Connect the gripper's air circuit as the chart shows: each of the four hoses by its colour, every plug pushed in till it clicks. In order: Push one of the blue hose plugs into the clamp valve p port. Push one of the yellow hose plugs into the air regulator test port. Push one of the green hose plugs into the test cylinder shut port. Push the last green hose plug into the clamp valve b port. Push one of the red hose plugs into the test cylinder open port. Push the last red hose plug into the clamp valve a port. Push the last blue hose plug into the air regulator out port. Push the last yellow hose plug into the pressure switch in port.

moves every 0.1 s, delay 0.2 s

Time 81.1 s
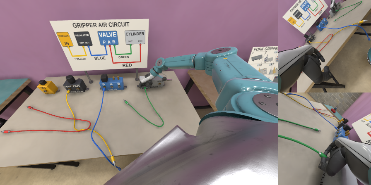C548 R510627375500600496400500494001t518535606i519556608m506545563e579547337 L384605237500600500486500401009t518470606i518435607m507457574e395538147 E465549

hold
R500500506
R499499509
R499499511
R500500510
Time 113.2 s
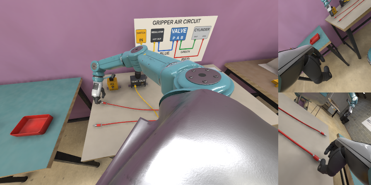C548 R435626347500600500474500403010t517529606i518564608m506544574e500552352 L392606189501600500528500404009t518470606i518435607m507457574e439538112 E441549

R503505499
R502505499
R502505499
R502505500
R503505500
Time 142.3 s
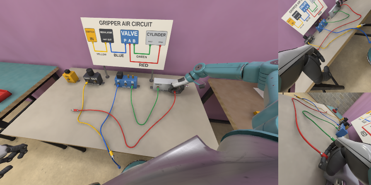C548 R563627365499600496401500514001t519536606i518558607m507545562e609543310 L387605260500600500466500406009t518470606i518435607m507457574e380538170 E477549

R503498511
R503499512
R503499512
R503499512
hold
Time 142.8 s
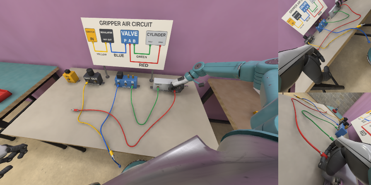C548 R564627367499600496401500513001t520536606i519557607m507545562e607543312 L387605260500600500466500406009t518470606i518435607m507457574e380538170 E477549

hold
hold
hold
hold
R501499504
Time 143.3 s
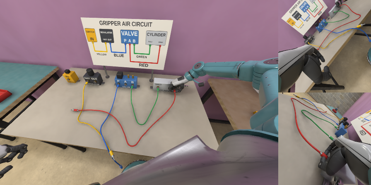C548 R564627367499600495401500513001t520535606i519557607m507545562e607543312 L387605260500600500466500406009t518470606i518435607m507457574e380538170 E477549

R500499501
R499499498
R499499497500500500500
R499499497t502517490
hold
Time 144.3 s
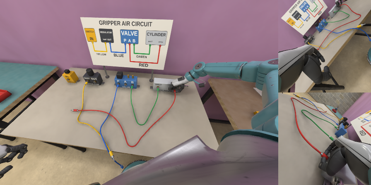C548 R563626366499600496401500514001t518536606i518558607m507545562e608543310 L387605260500600499466500406009t518470606i518435607m507457574e380538169 E477549

hold
hold
hold
hold
R500500499
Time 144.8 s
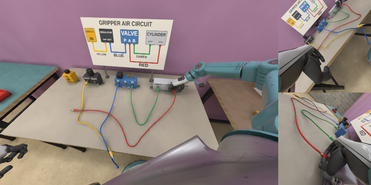C548 R563626366499600496401500514001t518536606i518558607m507545562e608543310 L387605260500600499466500406009t518470606i518435607m507457574e380538169 E477549

hold
hold
hold
R500500500
hold
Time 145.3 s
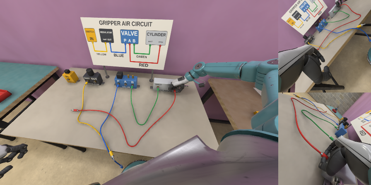C548 R563627366499600496401500513001t518536606i518558607m507545562e608543310 L387605260500600499466500406009t518470606i518435607m507457574e380538170 E477549

hold
hold
hold
Rt502510495i502491495
Rt500501500i500499500
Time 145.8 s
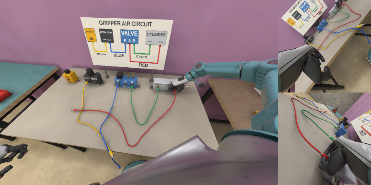C548 R563627366499600496401500513001t518536606i519558607m507545562e608543310 L387605260500600500466500406009t518470606i518435607m507457574e380538170 E477549

Rt500499500i500501500
Rt500499500i500501500
Rt500498500i500501499
Rt500497500i500502500
Rt500495501i499503499
Rt500497500i499503500
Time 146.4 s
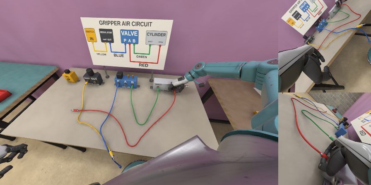C548 R563627366499600496401500513005t518533606i518560607m507545562e608543310 L387605260500600500466500406009t518470606i518435607m507457574e380538170 E477549

Rm500499504
Ri500502501m500499506
R499496498t499500500m500500506
R498487494m500500506
R498479487m500500506
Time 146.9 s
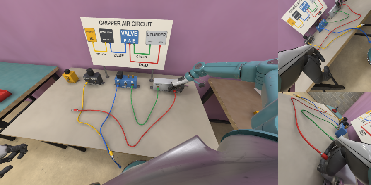C548 R563626366499600496401500513010t518529606i518564608m507544567e608543310 L387605260500600500466500406009t518470606i518435607m507457574e380538170 E477549

R496473476
R495474466
R495481459
R495488460
R496493469
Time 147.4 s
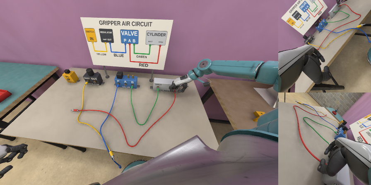C548 R562615354500600497401500514010t517529606i518565608m507544574e619539297 L387605260500600500466500406009t518470606i518435607m507457574e380538170 E477549

R497497481
R499499491m500500501
hold
R500500500
hold
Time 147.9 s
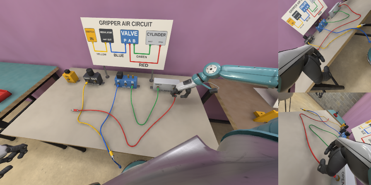C548 R560612343499600497401500514010t517529606i518565608m507544574e623539290 L387605260500600500466500406009t518470606i518435607m507457574e380538170 E477549

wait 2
B501501501
B502503501
B502504501
B503504502
B503505502
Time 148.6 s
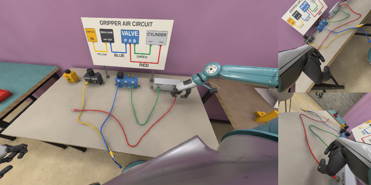C548 R560613343499600496401500513010t517529606i518565608m507544574e623539290 L387605260500600499466500406009t518470606i518435607m507457574e380538170 E477549

B504506502
B505507503
B505507503
B505508503
B505508504
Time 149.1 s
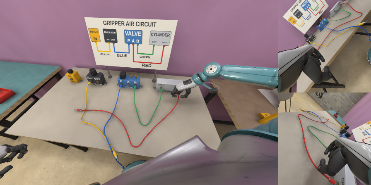C548 R560612343499600496401500513010t517529606i518565608m507544574e623539290 L387605260500600500466500406009t518470606i518435607m507457574e380538170 E477549

B506509504
B506509504
B506509503
B506508503
B505508503
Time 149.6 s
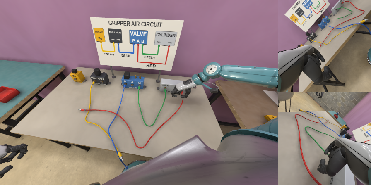C548 R560612343499600496401500513010t517529606i518565608m507544574e623539290 L387605260500600500466500406009t518470606i518435607m507457574e380538170 E477549

B505508504
B505508504
B505508503
B505507502
B504506502
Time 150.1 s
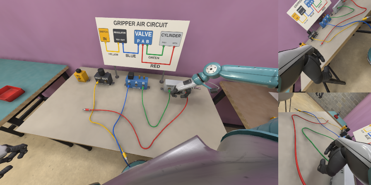C548 R560612343499600496401500513010t517529606i518565608m507544574e623539290 L387605260500600500466500406009t518470606i518435607m507457574e380538170 E477549

B503505502
B503504502
B502503502
B501502501
hold
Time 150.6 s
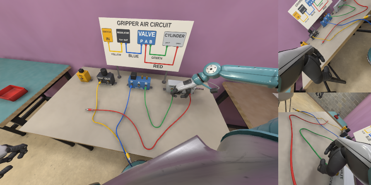C548 R560612343499600496401500513010t517529606i518565608m507544574e623539290 L387605260500600500466500406009t518470606i518435607m507457574e380538170 E477549

hold
B501500500
hold
B501501501
B500502501
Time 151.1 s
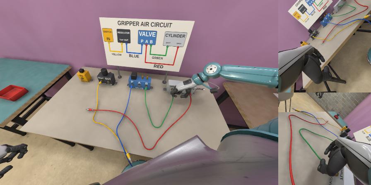C548 R560612343499600496401500513010t517529606i518565608m507544574e623539290 L387605260500600500466500406009t518470606i518435607m507457574e380538170 E477549

B501502501
B501502501
B502502501
B502502501
B502503501
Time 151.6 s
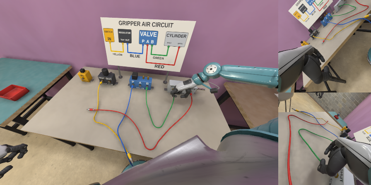C548 R560613343499600496401500513010t517529606i518565608m507544574e623539290 L387605260500600500466500406009t518470606i518435607m507457574e380538170 E477549

B501503501
B502503501
B502503501
B502503501
B502504502
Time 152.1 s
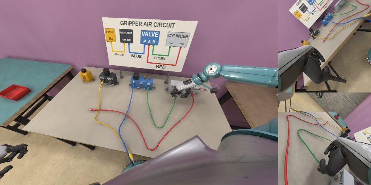C548 R560612343499600496401500513010t517529606i518565608m507544574e623539290 L387605260500600500466500406009t518470606i518435607m507457574e380538170 E477549

B503504502
B503504502
B503504501
B503504501
B503504502
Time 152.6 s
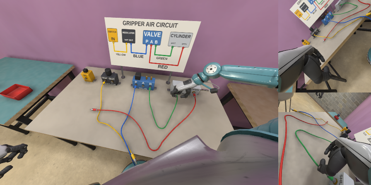C548 R560613343499600496401500513010t517529606i518565608m507544574e623539290 L387605260500600499466500406009t518470606i518435607m507457574e380538170 E477549

B503505502
B503505502
B503505502
B503504502
B503504502
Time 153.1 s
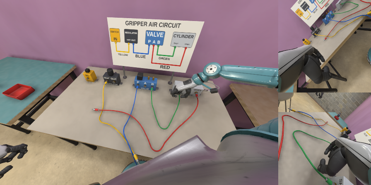C548 R560612343499600496401500513010t517529606i518565608m507544574e623539290 L387605260500600500466500406009t518470606i518435607m507457574e380538170 E477549

B503504502
B503505502
B503505502
B503504502
B502504501
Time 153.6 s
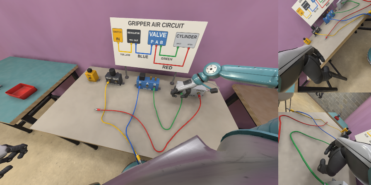C548 R560612343499600496401500513010t517529606i518565608m507544574e623539290 L387605260500600500466500406009t518470606i518435607m507457574e380538170 E477549

B502504501
B503504502
B503504502
B502504501
B502503501
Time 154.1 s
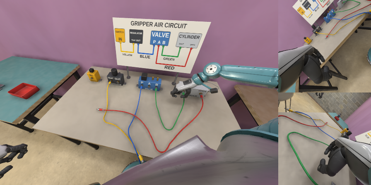C548 R560612343499600496401500513010t517529606i518565608m507544574e623539290 L387605260500600500466500406009t518470606i518435607m507457574e380538170 E477549

B502503501
B502503502
B502503501
B502502501
B501502501
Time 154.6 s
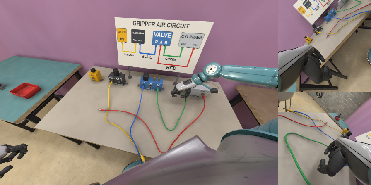C548 R560612343499600496401500513010t517529606i518565608m507544574e623539290 L387605260500600500466500406009t518470606i518435607m507457574e380538170 E477549

B501502501
hold
B501501500
hold
B501501501
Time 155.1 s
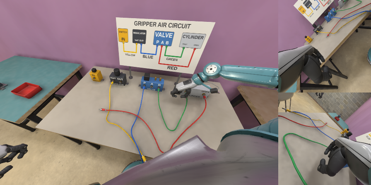C548 R560612343499600496401500513010t517529606i518565608m507544574e623539290 L387605260500600500466500406009t518470606i518435607m507457574e380538170 E477549

hold
B502503501
B508512504
B516525510
B523536515
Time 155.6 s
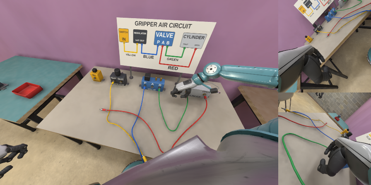C548 R560613343499600496401499513010t517529606i518565608m507544574e621539290 L387605260500600500466500406009t518470606i518435607m507457574e379538170 E477549

B528544518
B529545519
B527541517
B521532513
B513520508
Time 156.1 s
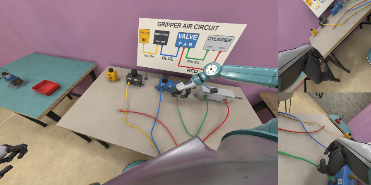C548 R560612343500600496401500513010t517529606i518565608m507544574e623539290 L387605260501600500466500406009t518470606i518435607m507457574e380538170 E477549

B505507503
hold
hold
hold
hold
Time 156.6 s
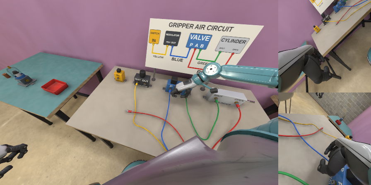C548 R560613343499600496401500513010t517529606i518565608m507544574e622539290 L387605260500600500466500406009t518470606i518435607m507457574e379538170 E477549

hold
hold
hold
hold
hold
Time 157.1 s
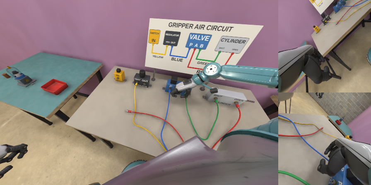C548 R560613343499600496401500513010t517529606i518565608m507544574e623539290 L387605260500600500466500406009t518470606i518435607m507457574e380538170 E477549

hold
E496500
E477500
E450500
E430500
E431500
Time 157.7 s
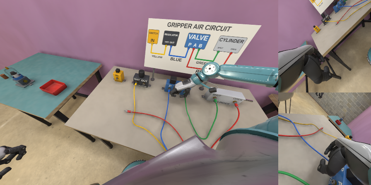C548 R555612346500600496400500509010t517529606i518565608m507544574e620539296 L386605254500600500471500404009t518470606i518435607m507457574e383538164 E474549

E452500
hold
hold
hold
hold
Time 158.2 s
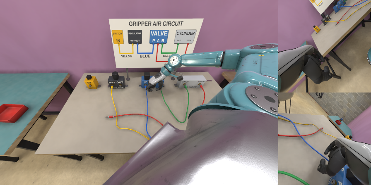C548 R522612356501600496402500481010t517529606i518565608m507544574e598539327 L384605223501600500498500400009t518470606i518435607m507457574e406538135 E458549

hold
hold
R493500496500496500500
R484501492500490500500
R473502486500484500500
R465502483501479500500
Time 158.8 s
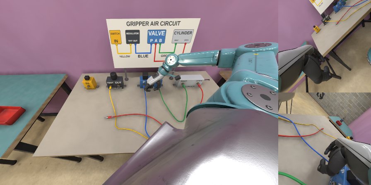C548 R518613355501600496403500474010t517529606i518565608m507544574e595539329 L384605222500600500499500400009t518470606i518435607m507457574e407538134 E458549

R460502480501477500500
R459503479500476500500
R459503478500475501500
R459502479500475501500e454500521
R460502478500476501500e449498519
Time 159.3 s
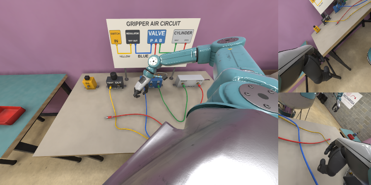C548 R498614345502600498422500437010t517529606i518565608m507544574e576540342 L384605222500600500499500400009t518470606i518435607m507457574e407538134 E458549

R459502479501476501500e448501515
R459503479501475501500e445505511
R459503479500475500500
R459502479500476500500
R460502478501476501500
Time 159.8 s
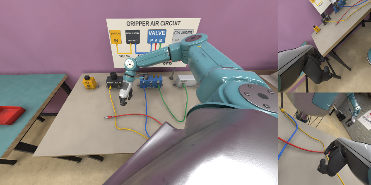C548 R477615333502600499458500409010t517529606i518565608m507544574e548541349 L384605222500600500499500400009t518470606i518435607m507457574e407538134 E458549

R460503478501476501500
R460505479500476501500e440507487
R461507480500476501500e441507481
R464509481500479501500e447510478
R475513486500485501500e462511481
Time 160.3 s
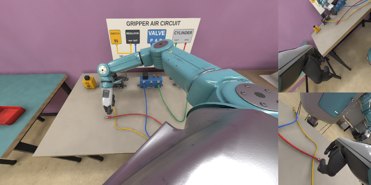C548 R456617322501600500501500400010t517529606i518565608m507544574e517546344 L384605222500600500499500400009t518470606i518435607m507457574e407538134 E458549

R487515492501492500500
R495509498501497500500
R499503500
hold
hold
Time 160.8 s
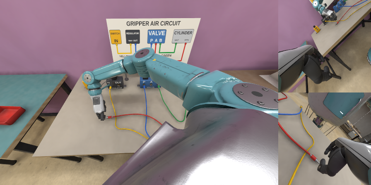C548 R448622318500600500516500401010t517529606i518565608m507544574e506549337 L384605222500600500499500400009t518470606i518435607m507457574e407538134 E458549

hold
hold
R500500500
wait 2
R504507500500501500500
R508514500500503500500
R511520501500505500500
R510523501500505501500
R507522500500503501500
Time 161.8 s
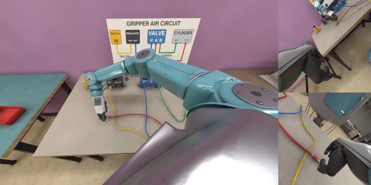C548 R451626318500600500513500401010t517529606i518565608m507544574e509552339 L384605222501600500499500400009t518470606i518435607m507457574e407538134 E458549

R503518500500502500500
R501513500
R500509500500500500500
hold
hold
